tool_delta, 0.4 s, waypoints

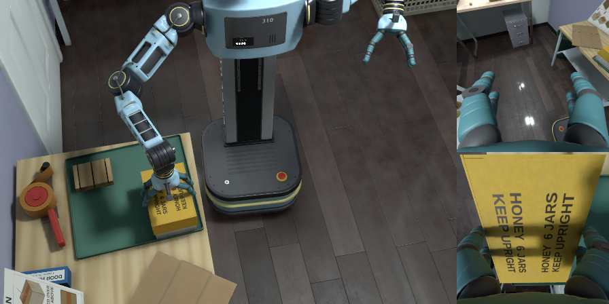R -236 1665 937, -1 100 -1, -97 -1 -25, 112, tips 19 -76 125, 19 78 123, -19 78 124, -19 -77 124. L 434 1363 1208, -10 57 -81, -99 4 16, 112, tips 19 66 131, 19 -66 131, -19 -66 131, -19 66 131. Base. Camera 2547, -2 84 55, 100 3 0

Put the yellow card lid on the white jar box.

R499501513500500500500t500508504i500490505m500486507r500510505 L500500500 B500500500
